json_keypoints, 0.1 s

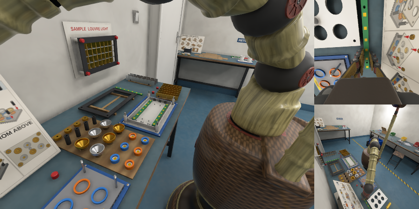R 497 621 20, 0 0 -100, 99 14 0, 15. Base. Camera 149 530 412, 41 -76 -50, -86 -50 7
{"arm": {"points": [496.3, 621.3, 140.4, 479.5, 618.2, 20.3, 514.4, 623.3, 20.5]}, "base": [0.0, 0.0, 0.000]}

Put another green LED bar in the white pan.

{"arm": {"points": [496.3, 620.8, 145.1, 486.9, 618.9, 25.1, 506.8, 621.8, 25.2]}, "base": [0.2, 0.0, 0.000]}
